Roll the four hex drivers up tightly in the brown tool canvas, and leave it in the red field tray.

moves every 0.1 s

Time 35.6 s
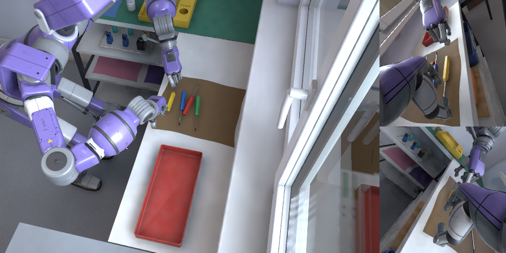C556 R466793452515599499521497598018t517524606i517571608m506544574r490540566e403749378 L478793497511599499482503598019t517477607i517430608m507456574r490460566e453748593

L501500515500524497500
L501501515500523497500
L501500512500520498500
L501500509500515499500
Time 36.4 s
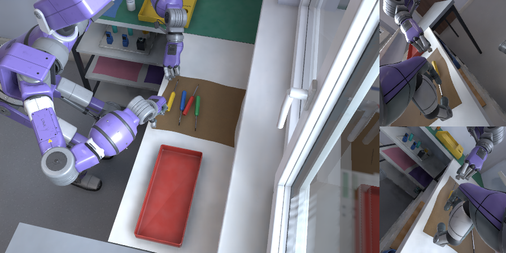C556 R466793452515599499521497598018t517524606i517571608m506544574r490540566e403749378 L479793504514599493522503597019t517477607i517430608m507456574r490460566e450748597

R495522501 L495522501
R496522500 L496522501
R498517500t500503500i500497500 L498517500t500497500i500503500
R500510502t501505500i501495500 L499511498t501495500i501505500e501500499
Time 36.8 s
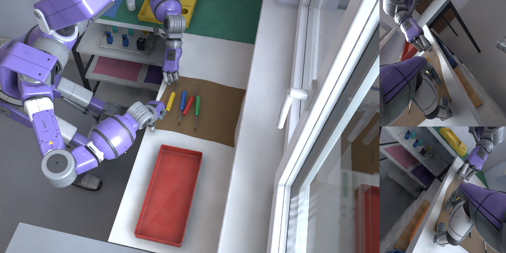C556 R465802453515599499521497598017t517524606i517570608m506544574r490540566e402752378 L477801504514599493522503597018t517477607i517431608m507456574r490460566e448751597

R501504503i501495500 L499504497i501505500
R501503503i500495500 L499502497i501505500
R501503503i500496501 L499502497t500498500i500505500
R501503503t500501501i500496501 L499502497t500498500i500505500
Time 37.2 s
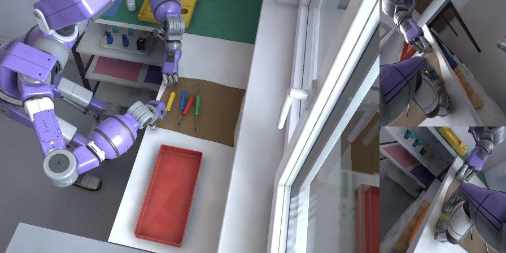C556 R465802454515599500521497598010t517529606i518565607m506544574r490540566e403753379 L477802503514599494522503597011t517472606i518436608m507456574r490460566e449751596

R501502503t500502501i500496501 L499502497t500497500i500505500
R501503503t500503501i500496501 L499502497t500497500i500505500
R501503504t500503500i500496500 L499502496t500497500i500505500
R500503504t500503500i500496500 L499502496t500496501i500504501
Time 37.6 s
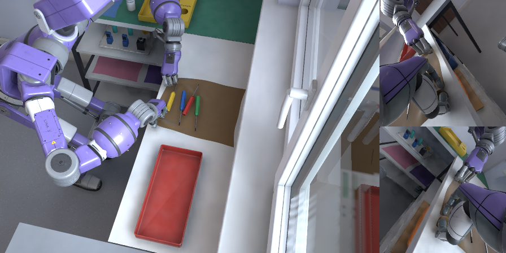C556 R466802456516599499521497598004t517532606i518558607m506544574r490540566e404753380 L477802501514599493522503597004t517468606i518443607m507456574r490460566e450751595

R500503503t500503500i500496501 L499502497i500504501
R500502502t500503501 Lt500497501i500504501
Rt500503501i500497501 Lt501497500i501504500
Rt500503501i500496501 Lt501496500i501504500
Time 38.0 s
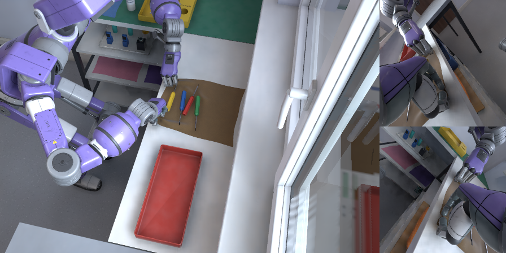C556 R466802457516599500521497598000t517536606i519554607m506544574r490540566e405753380 L476802500514599493522504597000t517465607i519447608m507456574r490460566e451751595

Rt500503500 Li500499500
Rt500504500i500501500 Lt500496500i499499500
Rt501505500 Lt500496500
L500502500t500496500
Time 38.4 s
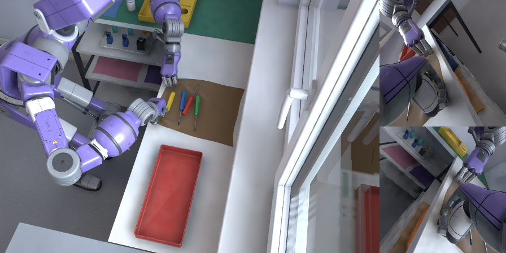C556 R466802457516599500521497598000t517539607i519554607m506544574r490540566e405753380 L476802501514599493522504597000t517461606i519446607m507456574r490460566e451751595

R497498500t501501500 L497497501t500496500
R494492502t501502498i501497499m500500499r500500499 L494491501t501498499i501503499
R491485503t501506496i501493497m500500497r500500497 L491485502t501494496i501507496m500500497r500499498
R489483504t501509494i501491495 L488483503t502491494i502510494r500500497
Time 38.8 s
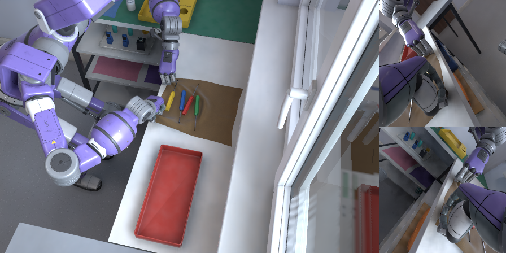C556 R463798457515599499521497598000t518540606i519554607m506544573r490540565e404752379 L474798501514599493522503597000t517460607i519446608m507456573r490460565e450750596

R488484503m500500497r500500497 L488484503m500500497r500500497
R489486503m500500497r500500497 L489486502m500500497r500500497
R493491502i502492496m500500497r500500497 L493491501m500500497r500500497
R497497501m500500497r500500497 L497497501m500500497r500500497
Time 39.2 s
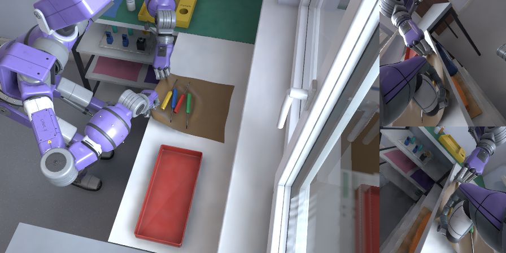C556 R459793459516599499521497598000t518541605i519554607m507544569r490540561e402749378 L469792502514599493522503597000t518460606i519447607m507456569r490460561e448747598

Rm500500497r500501497 Lm500500497r500500497
Rm500500497r500501497 Lm500500497r500499497
Rm500500497 Lm500500497
Rm500500497r500501498 Lm500500497
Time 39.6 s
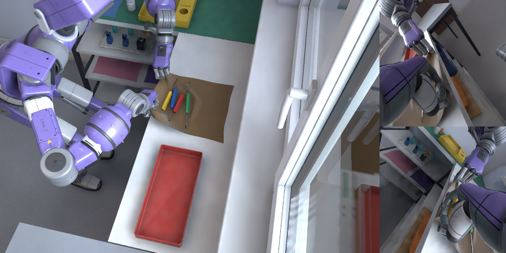C556 R459792459515599499521497598000t517541605i522553608m507544565r490541557e402749378 L469792502514599494522503597000t518460606i519447607m507456565r490459557e448747598

Rm500501498 Lm500499498r500499499
Rr500501499
Rm500501499r500501499 Lr499499499
Lr499499499
